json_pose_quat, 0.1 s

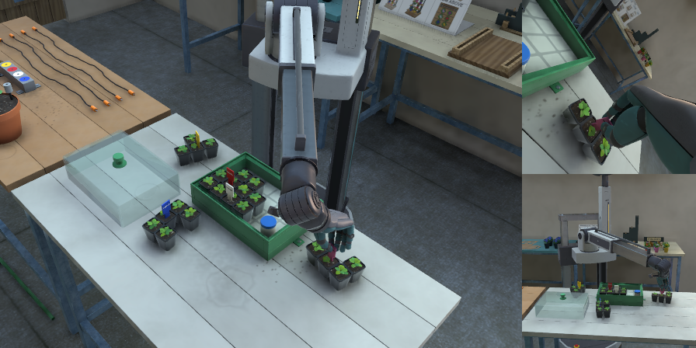R 697 328 931, 6 22 -97, -96 27 1, 0, tips 16 44 120, 21 59 122, 4 54 123, -12 54 119, -28 56 107. Base. Camera 1546 462 1852, -72 -27 -64, -37 93 2
{"arm": {"position": [0.697, 0.328, 0.931], "rotation": [0.089, -0.599, 0.793, 0.071], "gripper": 0.000, "thumb": [0.016, 0.044, 0.120], "index": [0.021, 0.059, 0.122], "middle": [0.004, 0.054, 0.123], "ring": [-0.012, 0.054, 0.119], "little": [-0.028, 0.056, 0.107]}, "base": [0.000, 0.000, 0.000]}

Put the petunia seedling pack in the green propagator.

{"arm": {"thumb": [0.016, 0.054, 0.116], "index": [0.021, 0.053, 0.120], "middle": [0.005, 0.048, 0.120], "little": [-0.027, 0.055, 0.107]}}
